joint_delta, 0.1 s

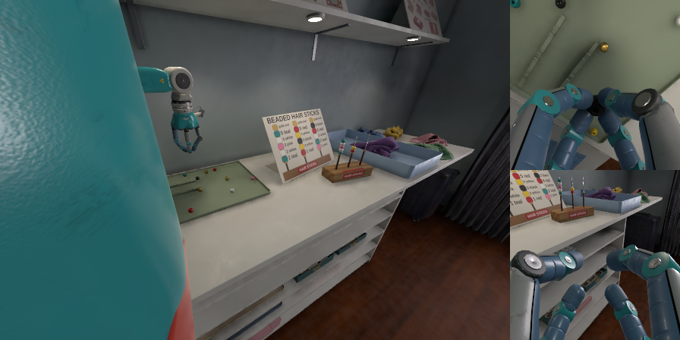R joints 4 29 -72 109 -87 -41 -124, 320 -29 147, 85 53 0, 38 -61 -70, 30, tips 0 -22 123, 22 0 123, 0 21 123, -22 0 123. L joints -27 70 25 93 -109 89 -23, 227 683 191, -1 5 -100, 99 -17 -2, 11, tips 0 13 124, 12 0 122, 0 -12 124, -13 0 123. Torso joints 564. Base. Head 58 28. Camera 124 77 406, 47 75 -47, 85 -53 0

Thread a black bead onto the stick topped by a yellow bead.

R500500500499499500501499t500500500i500500500m500500500r500500500 L570504466540501550638489t500494497i496500498m500509496r508500496 B500500500
